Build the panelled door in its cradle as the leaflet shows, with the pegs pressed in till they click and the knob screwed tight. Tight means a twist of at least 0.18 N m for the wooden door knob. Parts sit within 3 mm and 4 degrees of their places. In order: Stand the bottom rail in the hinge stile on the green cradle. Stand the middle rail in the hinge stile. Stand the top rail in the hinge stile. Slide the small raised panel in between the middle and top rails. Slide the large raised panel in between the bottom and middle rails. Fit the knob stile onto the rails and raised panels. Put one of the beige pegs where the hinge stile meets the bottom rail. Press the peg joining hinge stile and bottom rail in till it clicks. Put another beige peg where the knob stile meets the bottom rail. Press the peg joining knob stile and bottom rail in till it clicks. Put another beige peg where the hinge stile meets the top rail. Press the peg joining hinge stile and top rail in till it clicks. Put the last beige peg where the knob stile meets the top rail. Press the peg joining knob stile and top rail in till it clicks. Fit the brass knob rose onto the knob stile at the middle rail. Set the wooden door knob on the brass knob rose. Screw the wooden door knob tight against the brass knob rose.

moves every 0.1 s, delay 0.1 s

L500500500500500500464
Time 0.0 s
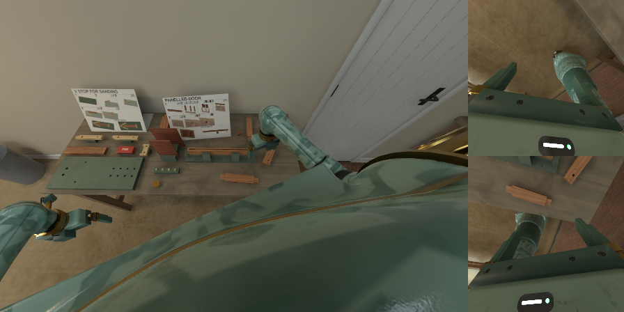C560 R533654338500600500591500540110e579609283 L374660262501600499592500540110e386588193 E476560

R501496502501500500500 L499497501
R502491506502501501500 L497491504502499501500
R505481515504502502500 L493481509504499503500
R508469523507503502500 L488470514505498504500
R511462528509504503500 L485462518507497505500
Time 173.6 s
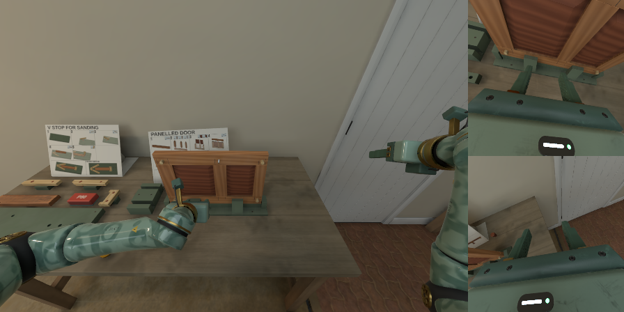C536 R612572343516562577598500480061e604601266 L464620335501567575600499499054e393585278 E500536

L449520488485500500500e461476473
L449520488486499500500e465475472
L450520487486499501500
L451519487486500501500
L453518488486500500500
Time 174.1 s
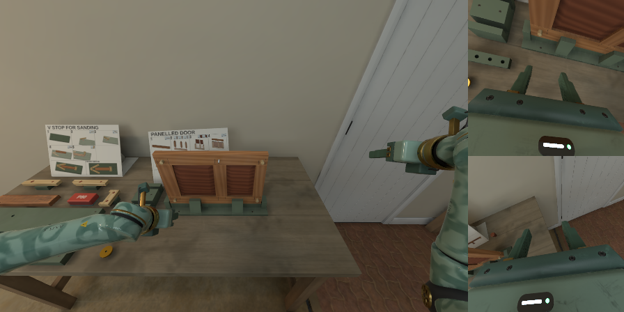C536 R612572343516562577598500480061e604601266 L440630329501582557600500499054e378575266 E500536

L452518488486500500500
L450519488485500500500
L447520486484499500500
L446520485484499501500
L445520485483500501500
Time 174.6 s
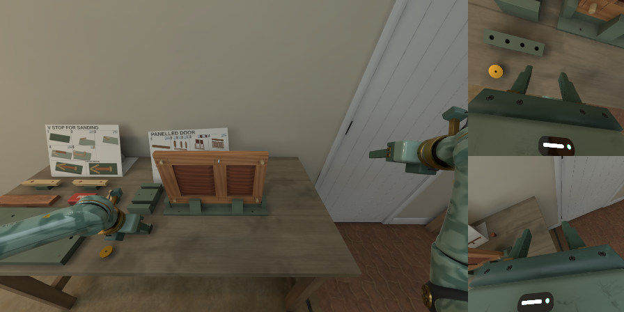C536 R612572343516562577598500480061e604601266 L413640322501595533600499500054e369565253 E500536

L447519486483500500500
L449518487484500500500
L453517487485500501500
L465512490489500501500
L479507493493500501500
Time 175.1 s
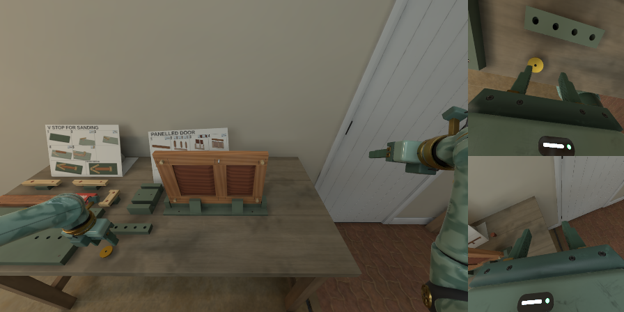C536 R612572343516562577598500480061e604601266 L387650315500600505600500500054e367563250 E500536

L490503497496500501500
L497501499
L500500500500500500500
hold
hold
L500507499
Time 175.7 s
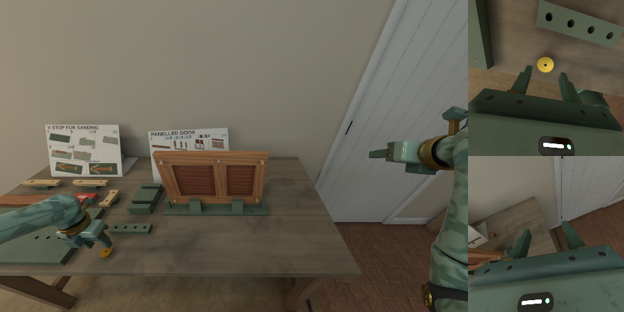C536 R612572343516562577598500480061e604601266 L383651314500600500600500500054e368564251 E500536

L500515499
L500521500
L499522500
L499519500
L500512500
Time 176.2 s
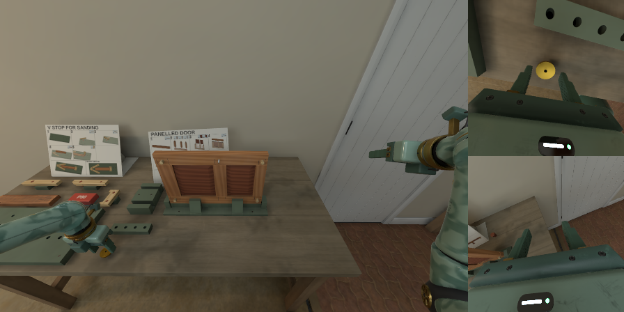C536 R612572343516562577598500480061e604601266 L383661314500600500600500501054e370568254 E500536

L500506499
L500503499500500500474
hold
L500501500
hold
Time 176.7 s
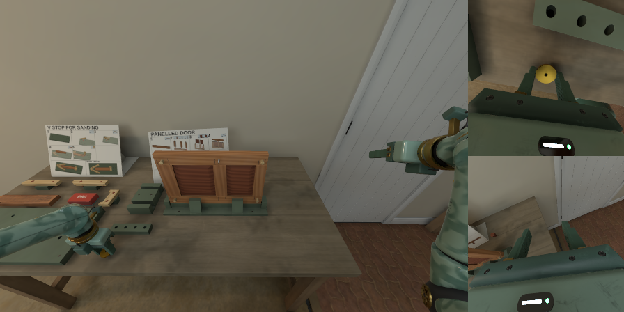C536 R612572343516562577598500480061e604601266 L382663314500600500600500500039e370569254 E500536

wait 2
L500497500
L502492501501500500500
L509484504505500500500
L519477507509500500500
L532471511514500500500
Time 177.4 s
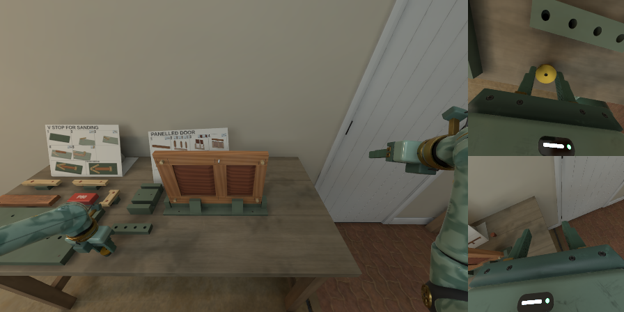C536 R612572343516562577598500480061e604601266 L386657316500600506600500500039e368566252 E500536

L542469515518500500500
L545471517519501500500e497492497
L544472517519501499500
L545472517520500499500
L545472516519500500500
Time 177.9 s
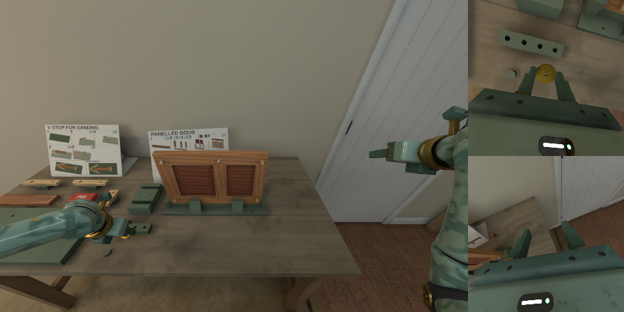C536 R612571343516562577598500479061e604601266 L407643324500593536600500500039e367563250 E500536

L546471516519500500500
L547469517520500499500
L548468517520500500500
L549468517520500500500
L548468517520500500500
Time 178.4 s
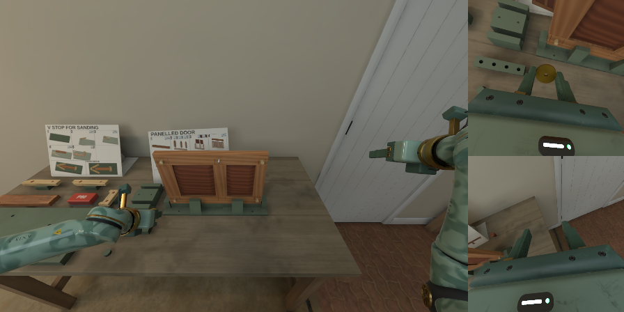C536 R612571343516562577598500479061e604601266 L432627333500575567600500500039e371570256 E500536

L547468516520500500500e525525526
L546468515520500500500e528524526
L546468515520501500500
L545470514519501500500
L545469514519500500500
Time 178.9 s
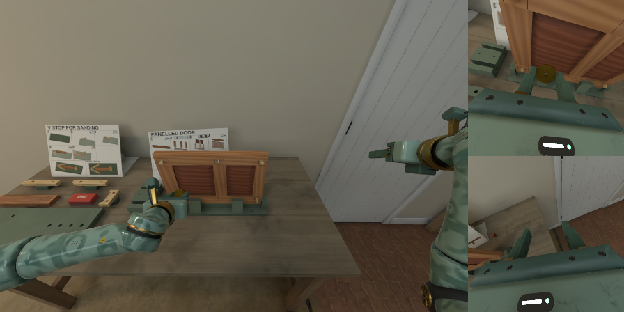C536 R612572343516562577598500479061e604601266 L457611341500546589600500500039e385584270 E500536

L546467514520500500500e542519524
L547467513521500500500e542514525
L545469512520500500500e541509522
L540472511518500500500e537505519
L530478508514501500500
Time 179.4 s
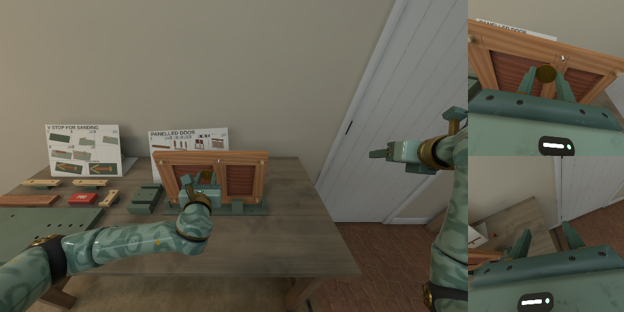C536 R612572343516562577598500479061e604601266 L482592349499509600600500501039e411594284 E500536

L520486504510501500500
L509492502
hold
hold
hold
hold
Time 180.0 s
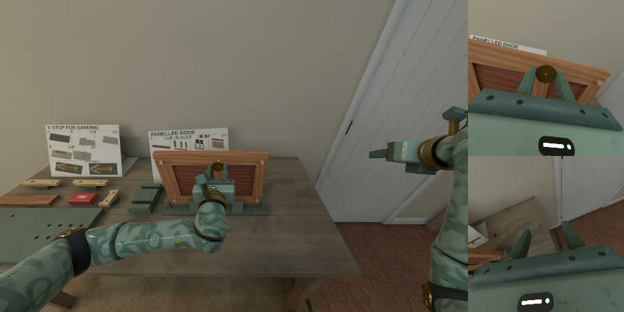C536 R612572343516562577598500480061e604601266 L488589351500500600600500500039e416594287 E500536

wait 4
L500501502
L500503505
L500505509
L499506512
L499506512499500500500
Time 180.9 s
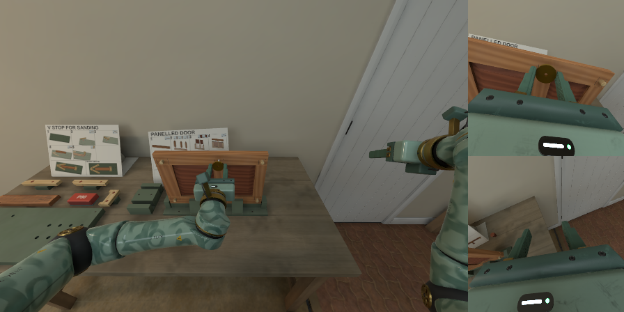C536 R612572343516562577598500480061e604601266 L488590354500500600600500500039e416593287 E500536

L499505511
L500502510e500494505
L500500509
L500499508
L500500507
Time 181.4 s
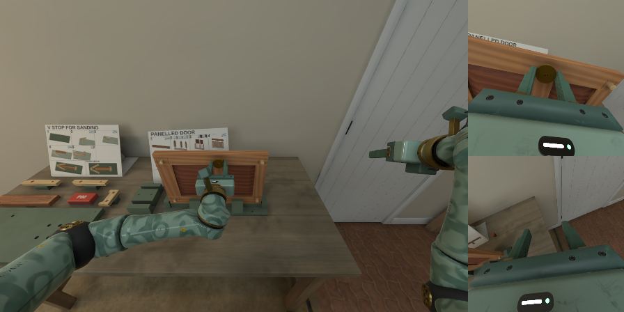C536 R612572343516562577598500480061e604601266 L487592360500501600600500500039e417591289 E500536

L500499508
L499499508
L500500507
L500500505
hold
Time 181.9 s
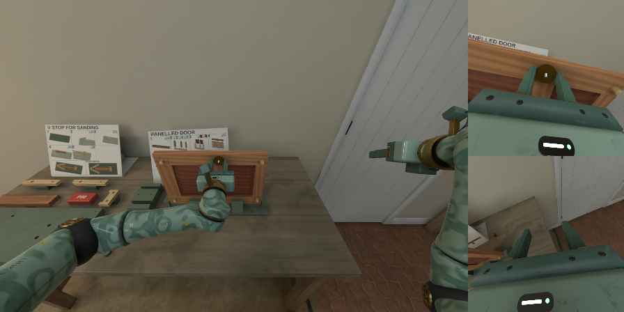C536 R612571343516562577598500480061e604601266 L488592364500501600600500500039e417590290 E500536

hold
hold
R500496499 L500499499500500500513
R500490499
R500481500 L500500499
R500474500 L500500498
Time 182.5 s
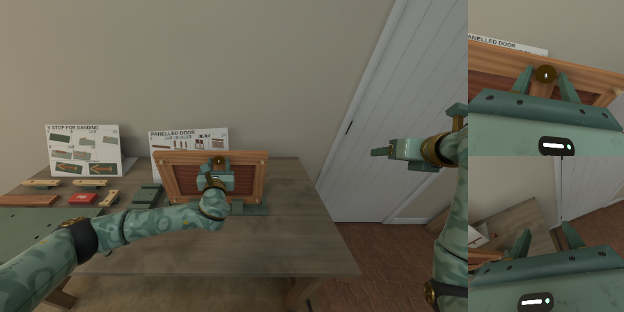C536 R612567343516562577598500480061e606598268 L488592364500501600600500500052e417589290 E500536

R500466500e526467506 L500500495
R499462500e536458499 L499499490
R500465499e534457496 L499498481
R500470498 L497496472
R500477499 L491491468498497499500e494510490
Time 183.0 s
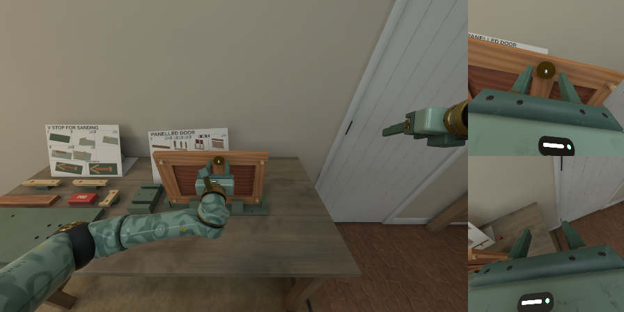C536 R612550343517562576598500479061e621578269 L487591356500501600600500500052e415592287 E500536

R499485500 L482486469495494499500
R499493500 L468482474491490499500
L455478480488487499500e492513484
L447479487487487498500e491510486
L444482492486488498500e491509486
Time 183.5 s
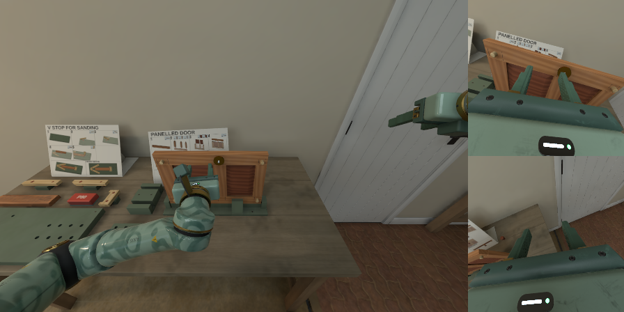C536 R612547343516562577598500479061e622575270 L469582344484519597599499517052e411598280 E500536

L439485494484489498500e490508486
L438487494484490497500e490506486
L437489493485492496500e487504486
L435489492486495496500e484502486
L436490491487497496500e479498485
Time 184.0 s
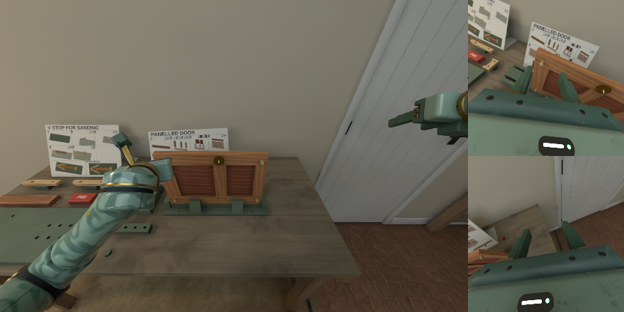C536 R612547343516562577598500479061e622575270 L436576340473545585595500530052e403600272 E500536

L438490489488499496500e472491484
L438490489490501497500e464486478
L440490489492503497500e465486473
L445491493495504498500e474491474
L450493498497504499500e485497480
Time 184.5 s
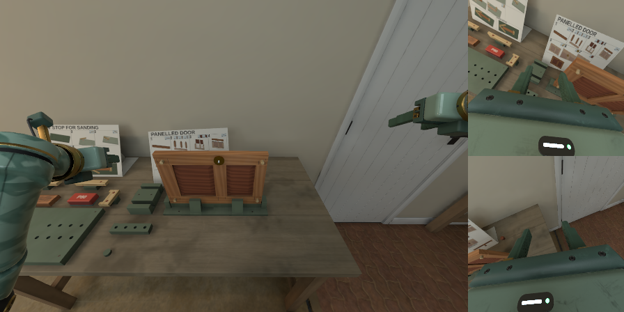C536 R612547343516562577598500480061e622575270 L405571336479560577596499527052e387595260 E500536

L458497508498504500500e496502490
L467500515499504501500e504504500
L480503517e507505505
L490503514501501501500
L497501508
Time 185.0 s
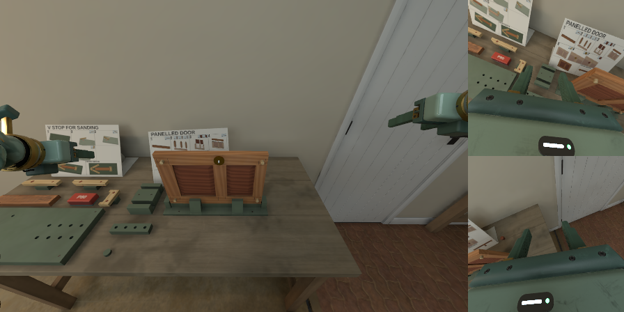C536 R612547343516562577598500479061e622575270 L390571341484562577598500521052e387596259 E500536

hold
hold
B500500501
B503496508
B509490522
B516484537
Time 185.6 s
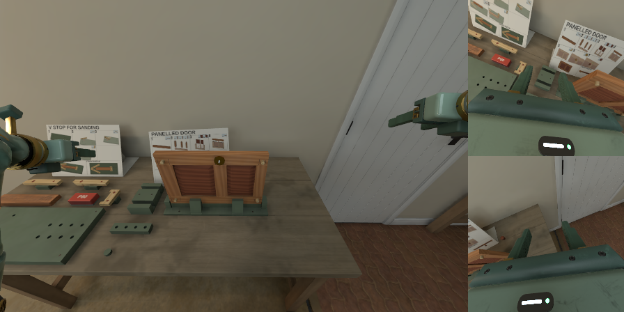C536 R612547343516562577598500479061e623575270 L390572343484561577598500521052e389597260 E500536

B521479550
B525475559
B528473565
B528473566
B526474563
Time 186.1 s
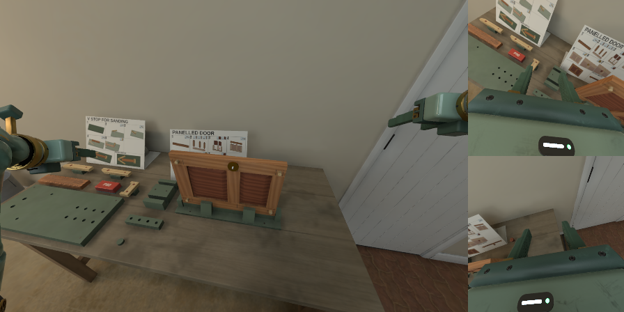C536 R612547343516562577598500479061e622575275 L390571343484561577598500521052e389597258 E500536

B523477554
B518481543
B512488529
B505495513
hold
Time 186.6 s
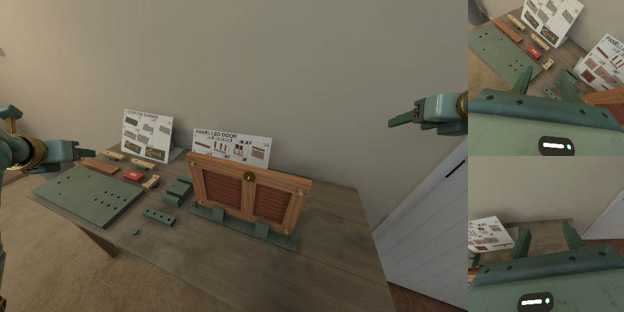C536 R612547343516562577598500479061e622575269 L390571342484561577598500521052e388597259 E500536

hold
hold
hold
hold
hold
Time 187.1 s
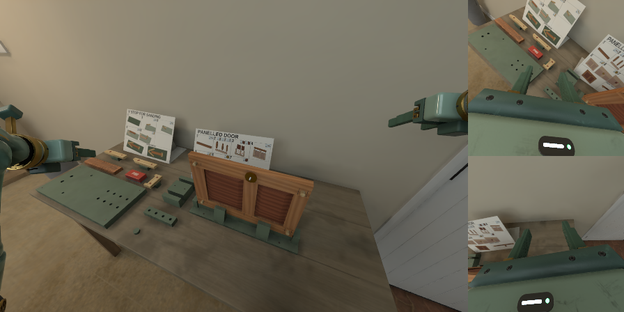C536 R612547343516562577598500479061e622575270 L390571342484561577598500521052e388597260 E500536

hold
hold
hold
R500501500e503498497 L500501500
R500504500e512494488 L500504500e489497493
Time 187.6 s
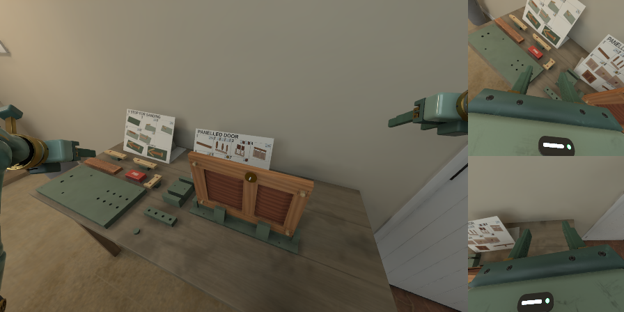C536 R612547343516562577598500479061e623575269 L390572342484561577598500521052e388597259 E500536

R500509500e520492481 L500510500e481496488
R500515499e521494480 L500515499e479500487
R500520500e518499481 L500520500e480504488
R500524501e516502482 L500524501e482507488
R500528500e514504482 L500528500e485510487
